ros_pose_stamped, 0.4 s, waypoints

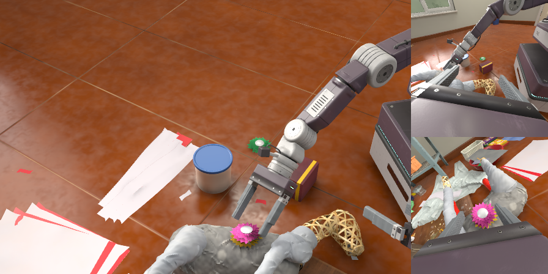R 695 131 195, 62 53 -57, 53 -83 -20, 85. L 411 270 342, 26 -89 -38, -94 -14 -31, 110. Camera 905 930 1287, -10 -72 -69, -98 17 -4
right_pose: {position: {x: 0.6955, y: 0.1312, z: 0.1949}, orientation: {x: -0.862, y: -0.205, z: -0.413, w: 0.212}}
right_gripper: {position: 0.0845}
left_pose: {position: {x: 0.4112, y: 0.2702, z: 0.3418}, orientation: {x: 0.568, y: -0.607, z: 0.495, w: 0.252}}
left_gripper: {position: 0.1100}

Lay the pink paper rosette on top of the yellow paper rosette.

right_pose: {position: {x: 0.6453, y: 0.0985, z: 0.2352}, orientation: {x: -0.862, y: -0.206, z: -0.412, w: 0.211}}
right_gripper: {position: 0.1095}
left_pose: {position: {x: 0.4112, y: 0.2700, z: 0.3420}, orientation: {x: 0.568, y: -0.608, z: 0.495, w: 0.251}}
